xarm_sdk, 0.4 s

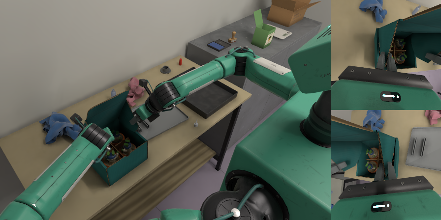R 602 67 211, 52 30 -80, 25 -95 -19, 12. L 595 242 210, 56 -24 -79, -16 -97 19, 9. Base. Camera 31 467 906, 52 -52 -68, -68 -74 4
right.set_servo_cartesian([602.1, 67.3, 211.2, -166.5, -34.5, 7.2])
right.set_gripper_position(94)
left.set_servo_cartesian([594.9, 242.3, 210.2, 166.8, -35.6, -1.4])
left.set_gripper_position(67)
base.move(0.0, 0.0, 0.0)

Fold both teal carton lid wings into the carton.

right.set_servo_cartesian([595.5, 68.1, 197.4, -166.0, -35.5, 7.0])
right.set_gripper_position(72)
left.set_servo_cartesian([587.8, 240.8, 196.0, 165.8, -35.5, -1.4])
left.set_gripper_position(64)
